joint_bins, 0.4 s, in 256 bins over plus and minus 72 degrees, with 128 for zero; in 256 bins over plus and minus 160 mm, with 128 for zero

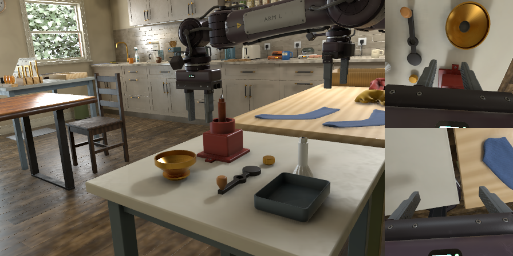R joints -4 -7 -1 107 -31 -104 30, 416 -153 996, 0 0 -100, 0 -100 0, 110. L joints 28 2 4 60 12 -88 81, 589 278 951, 0 0 -100, 99 11 0, 44. Torso joints 945. Base. Camera 21 873 1127, 69 -68 -24, -71 -70 -6

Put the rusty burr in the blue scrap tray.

128 128 128 128 128 128 128 255 138 121 112 126 136 120 137 103 128 128 128 128
